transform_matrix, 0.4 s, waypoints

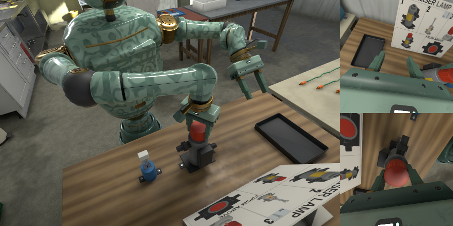R 524 53 179, 0 0 -100, -94 -35 0, 55. L 563 283 249, 75 -13 -65, -17 -99 -1, 60. Base. Camera 798 -211 637, -62 36 -70, 57 82 -8
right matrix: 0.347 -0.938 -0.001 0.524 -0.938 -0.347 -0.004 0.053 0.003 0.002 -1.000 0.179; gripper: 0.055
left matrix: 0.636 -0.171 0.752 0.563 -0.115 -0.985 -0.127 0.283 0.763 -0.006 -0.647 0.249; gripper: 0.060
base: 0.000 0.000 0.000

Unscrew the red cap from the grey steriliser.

right matrix: 0.960 -0.281 -0.003 0.523 -0.281 -0.960 -0.014 0.054 0.001 0.015 -1.000 0.179; gripper: 0.045
left matrix: 0.636 -0.171 0.752 0.563 -0.115 -0.985 -0.127 0.284 0.763 -0.006 -0.646 0.249
